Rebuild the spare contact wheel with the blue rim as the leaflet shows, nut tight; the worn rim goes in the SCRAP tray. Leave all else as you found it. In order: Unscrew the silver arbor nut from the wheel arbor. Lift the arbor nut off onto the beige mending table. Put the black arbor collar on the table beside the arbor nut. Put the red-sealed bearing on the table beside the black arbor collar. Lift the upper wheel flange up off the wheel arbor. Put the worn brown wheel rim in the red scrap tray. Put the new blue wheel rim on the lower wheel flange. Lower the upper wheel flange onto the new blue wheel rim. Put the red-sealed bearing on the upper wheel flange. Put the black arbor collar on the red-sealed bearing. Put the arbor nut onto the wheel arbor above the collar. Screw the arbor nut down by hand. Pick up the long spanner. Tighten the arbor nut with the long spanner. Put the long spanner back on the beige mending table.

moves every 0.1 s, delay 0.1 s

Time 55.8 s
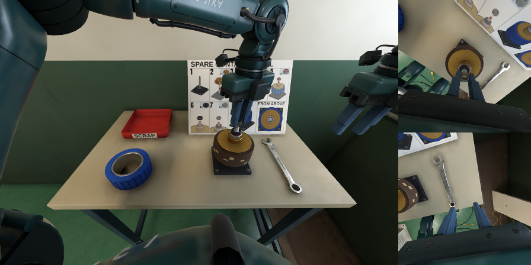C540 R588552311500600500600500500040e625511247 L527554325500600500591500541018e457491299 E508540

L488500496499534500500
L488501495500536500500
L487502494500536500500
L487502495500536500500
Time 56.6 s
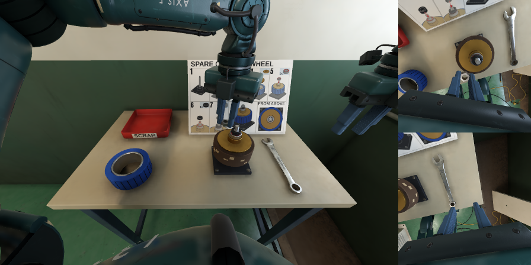C540 R588552311500600500600500500040e625511247 L516553321500600500581500442018e443495304 E508540

L488502495500536500500
L487501495499536500500
L487501495499536500500
L488502495500536500500
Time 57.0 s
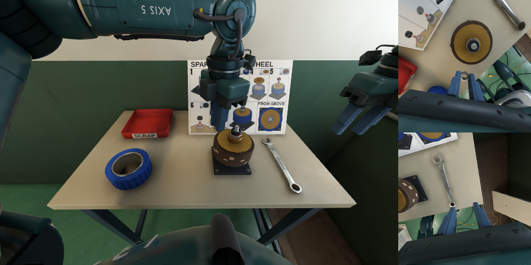C540 R588552311500600500600500500040e625511247 L511554319500600500539500408018e437499307 E508540

L488501495500536499500e487507502
L488501496499536500500
L488501495499536500500
L488502495500536500500
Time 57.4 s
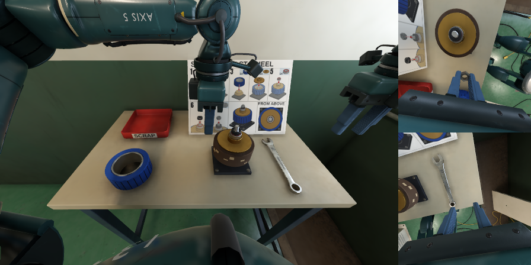C540 R588552311500600500600500500040e625511247 L505554317500600500485500401018e431503308 E508540

L487501495500536500500
L488501495500536500500e487508501
L488502495500536500500e487507500
L488502495499536500500
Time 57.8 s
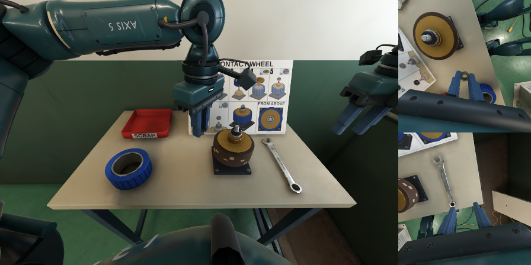C540 R588552311500600500600500500040e625511247 L500555315500600500435500424018e425508309 E508540

L488503495499536500500
L487507495500535500500
L488521496500533500500
L490536496499529500500
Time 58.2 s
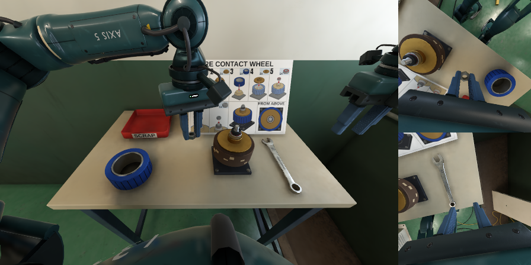C540 R588552311500600500600500500040e625511247 L493558312500600501403500476018e418516311 E508540

L494547497499518500500e491524505
L497552498500508500500e495523505
L499551499e498524505
L500548500500501500500e500524505
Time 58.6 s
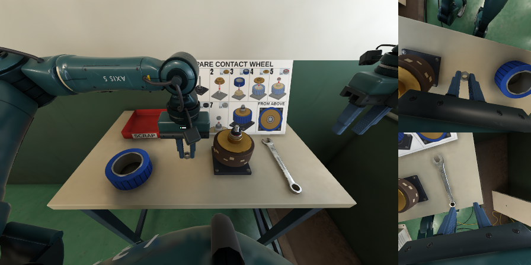C540 R588552311500600500600500500040e625511247 L491576311500600500400500499018e416524312 E508540

L500537500e499517503
L500525499
L500516500
L500510500
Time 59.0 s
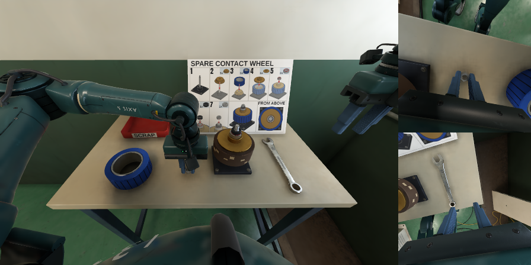C540 R588551311500600500600500500040e624511247 L491593311500600500400500500018e416531314 E508540

hold
L500501500
hold
hold
L500501500500500500511
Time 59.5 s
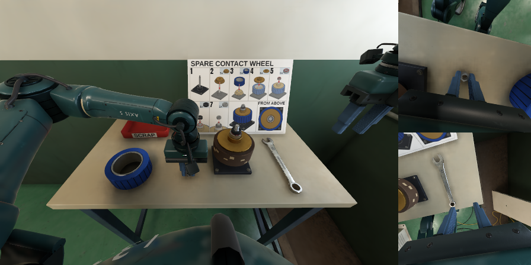C540 R588551311500600500600500500040e624511247 L491595311500600500400500500018e416533314 E508540

hold
L500500500
hold
L500493500500500500513
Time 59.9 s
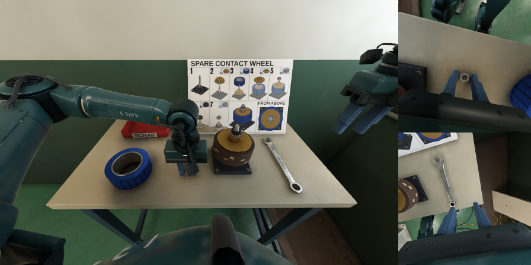C540 R588551311500600500600500500040e624511247 L491595311500600500400500500029e416533314 E508540

L500483501
L500471501
L500459500
L501452500
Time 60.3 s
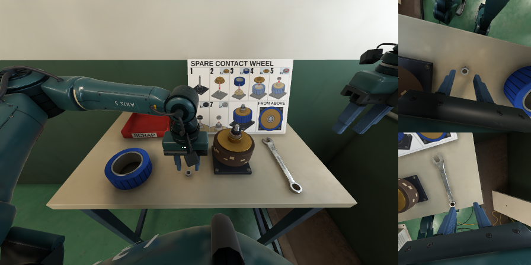C540 R588551311500600500600500500040e624511247 L491586311500600500400500500042e416529314 E508540

L502449501500500500500
L507450503e508473496
L516452507
L528461511
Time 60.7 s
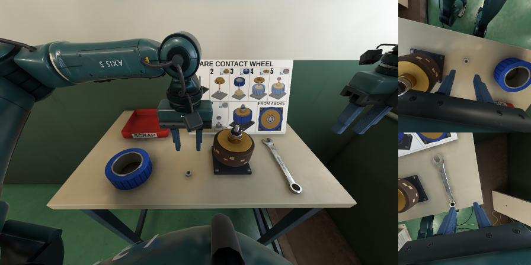C540 R588552311500600500600500500040e625511247 L495561313500600500400500500042e420516312 E508540

L538474515
L545484518
L548492519
L547500518
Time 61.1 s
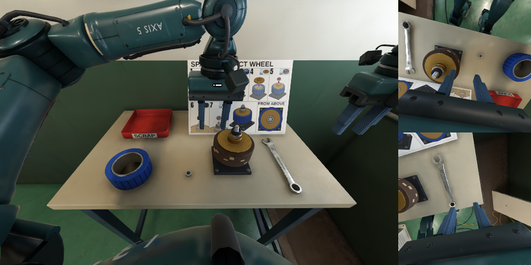C540 R588552311500600500600500500040e625511247 L511553319500600499400500500042e434513313 E508540

L543508517
L531515513
L515523507e511507501
L503523502e500508503
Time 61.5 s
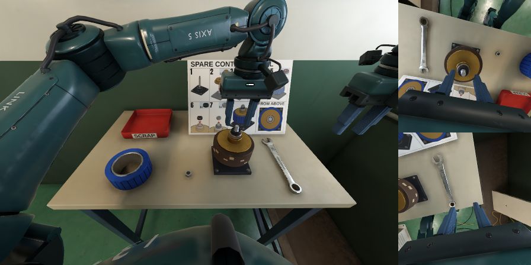C540 R588552311500600500600500500040e624511247 L526557325500600499400500500042e453514314 E508540

L500517500e497507503
L500509500
L500504500
hold
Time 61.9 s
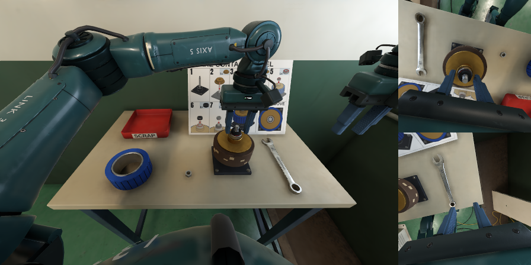C540 R588552311500600500600500500040e625511247 L527563325500600500400500500042e453517315 E508540

hold
L500500500500500500479
hold
hold
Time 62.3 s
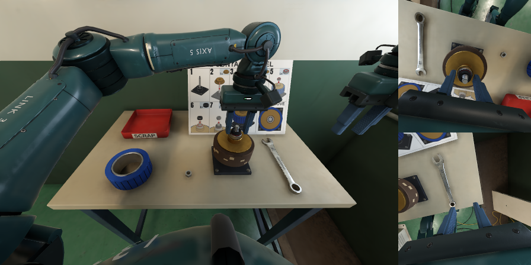C540 R588552311500600500600500500040e625511247 L527563325500600500400500500035e453517315 E508540

hold
hold
hold
L500499500500500500492
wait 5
L500490500
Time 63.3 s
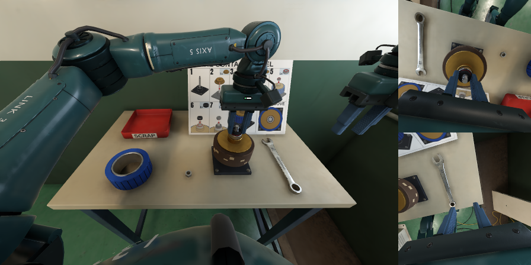C540 R588552311500600500600500500040e625511247 L527563325500600500400500500027e453517315 E508540

L499479500
L492475500
L481479500
L465490501
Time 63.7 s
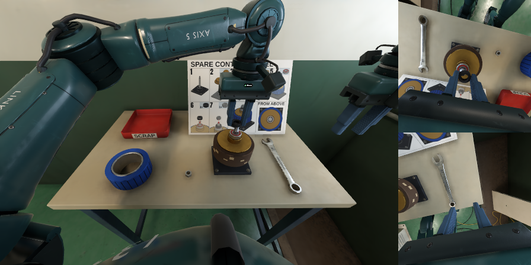C540 R588552311500600500600500500040e624511247 L524555325500600500400500500027e452513314 E508540

L452501500
L447510500
L449516500
L457527500e457515496
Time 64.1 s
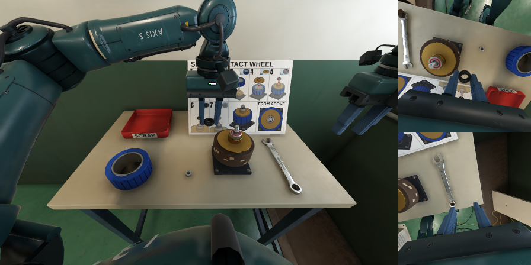C540 R588552311500600500600500500040e625511247 L504556325501600500400501500027e433514314 E508540

L467539499e465518496
L481547499
L492551500
L497551500
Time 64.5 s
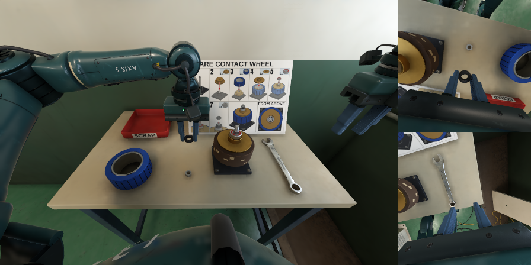C540 R588552311500600500600500500040e625511247 L492574325500600500400500500027e418523313 E508540

L499547499
L500536499
L500525500
L500515500
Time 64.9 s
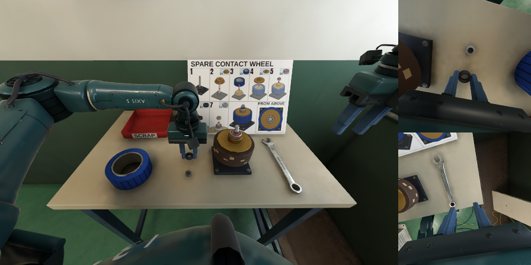C540 R588552311500600500600500500040e625511247 L491592325500600500400500500027e417533314 E508540

L500509500
hold
L500501500
hold
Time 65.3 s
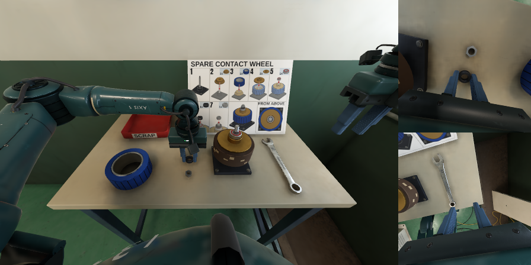C540 R588552311500600500600500500040e625511247 L491596325500600500400500500027e417535315 E508540

L500500500
hold
L500501500
L500502500
hold
hold
L500500500
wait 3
L500500500500500500511
hold
hold
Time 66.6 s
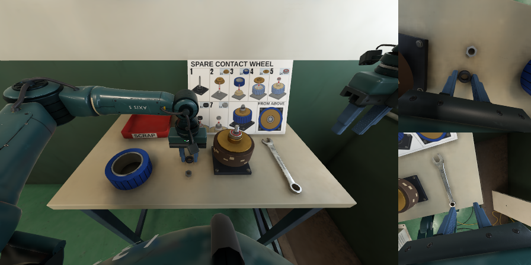C540 R588552311500600500600500500040e625511247 L491596325500600500400500500036e417535315 E508540

hold
L500496500500500500511
L500487500
L500474500
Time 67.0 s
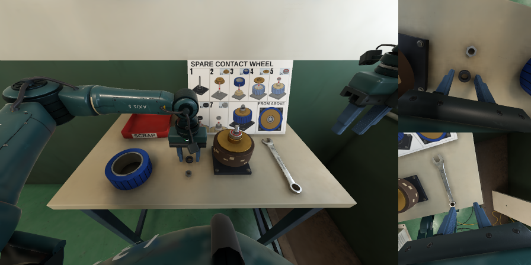C540 R588552311500600500600500500040e625511247 L491594325500600500400500500049e417535315 E508540

L500461501
L501452501
L501448500
L505448500
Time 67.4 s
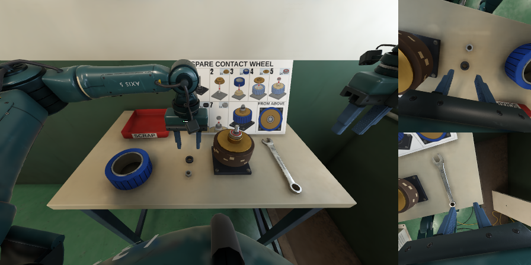C540 R588552311500600500600500500040e625511247 L491576325500600500400500500049e417528314 E508540

L515451500e518474499
L528459500e530474501
L540471500
L548483501
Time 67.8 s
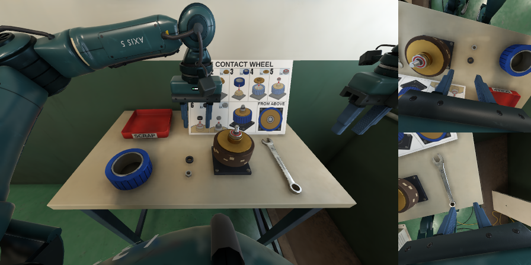C540 R588552311500600500600500500040e625511247 L503555325500600500400500500049e430515314 E508540

L552491501
L549500500
L540512500
L528522500
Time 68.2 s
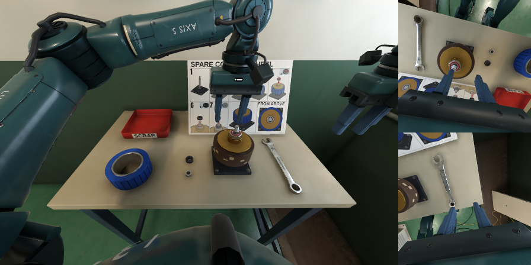C540 R588552311500600500600500500040e624511247 L522554325499600499400499500049e447513314 E508540

L513527500
L503526501
L500518500
L499510500
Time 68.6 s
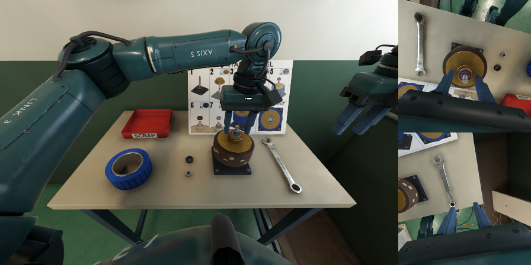C540 R588552311500600500600500500040e625511247 L527564325500600500400500500049e453518315 E508540

L499505500
hold
hold
L500500500500500500479
hold
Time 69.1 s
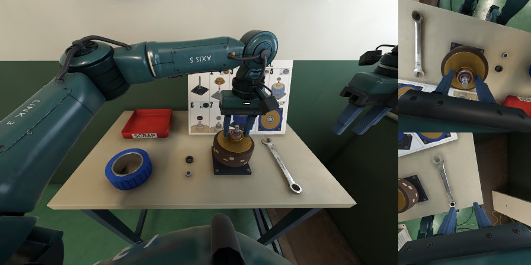C540 R588552311500600500600500500040e625511247 L527566325500600500400500500049e453520316 E508540

hold
hold
hold
hold
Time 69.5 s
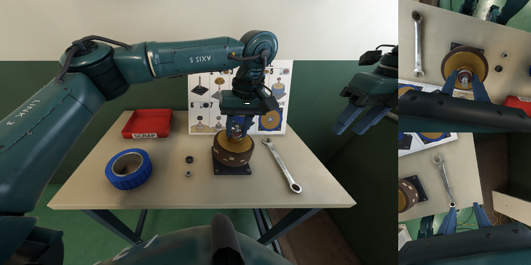C540 R588552311500600500600500500040e625511247 L527566325500600500400500500034e453520316 E508540

L500500500500500500492
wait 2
L500489500
L500479500
L500472500
L497470502e501484494
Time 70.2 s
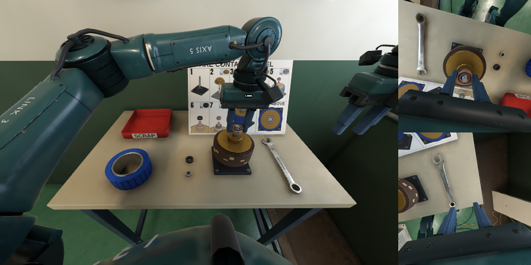C540 R588552311500600500600500500040e625511247 L527558325500600500400500500034e453516315 E508540

L482480507e485488497
L465493513
L455501516
L453506517
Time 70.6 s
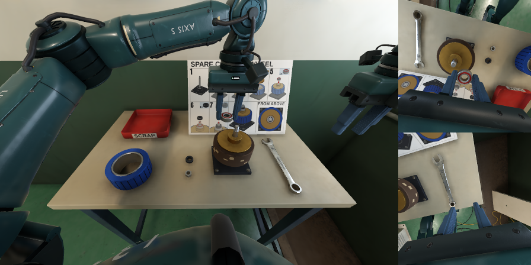C540 R588552311500600500600500500040e625511247 L516553329500600500400500500034e446513314 E508540

L454512517
L457519515
L465530512
L475540509
